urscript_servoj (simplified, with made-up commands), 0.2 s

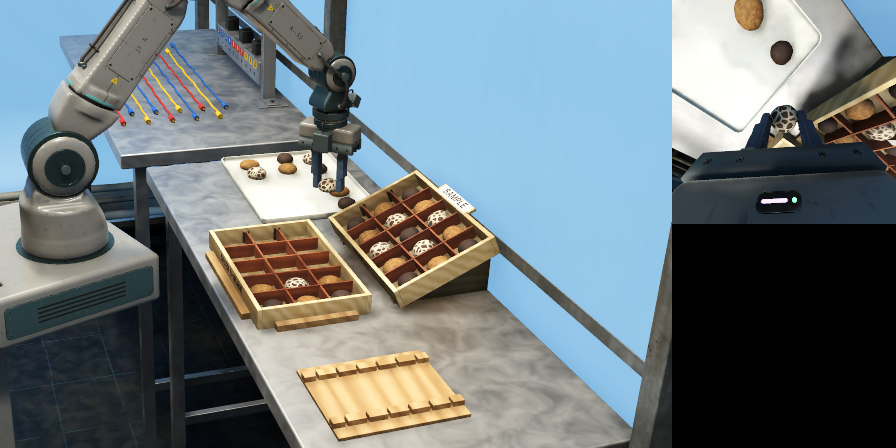R joints 18 31 7 102 -5 46 -34, 559 -113 948, 2 0 -100, 43 -90 1, 38. Torso joints 523. Base. Camera -678 -1529 1706, 61 68 -41, 76 -65 4
servoj([0.3195, 0.5372, 0.1248, 1.7839, -0.0829, 0.8110, -0.5961])
rq_move(168)
set_torso([0.523])
set_base([0.000, 0.000, 0.0000])

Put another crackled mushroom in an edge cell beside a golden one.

servoj([0.4128, 0.4826, 0.1199, 1.8769, -0.0759, 0.7760, -0.6929])
rq_move(172)
set_base([0.000, 0.000, 0.0004])
